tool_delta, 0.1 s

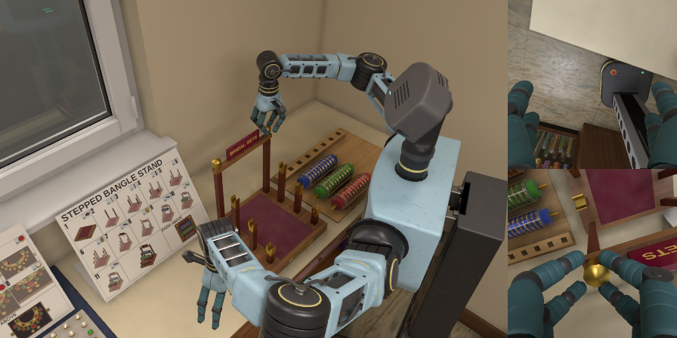R 44 852 1158, 0 100 1, -88 0 -48, 13, tips 18 -15 131, 19 14 131, -19 14 131, -19 -14 131. L -75 918 580, 0 100 0, 43 0 90, 112, tips 19 66 131, 19 -66 131, -19 -66 131, -19 66 131. Base. Camera 1174, 0 66 75, 100 0 0

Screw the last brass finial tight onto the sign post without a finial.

R500500500500500500504t500499500i500503500m500504500r500498500 L500500500
